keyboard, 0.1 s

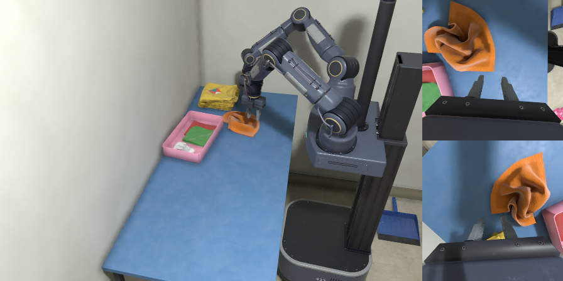R 174 1039 1776, 4 100 -4, -70 0 -72, 38. L 179 1039 1563, 3 100 4, 85 0 -53, 39. Base. Camera 1159, -2 60 80, 100 3 0

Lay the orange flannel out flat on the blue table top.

R> d1 L> d1
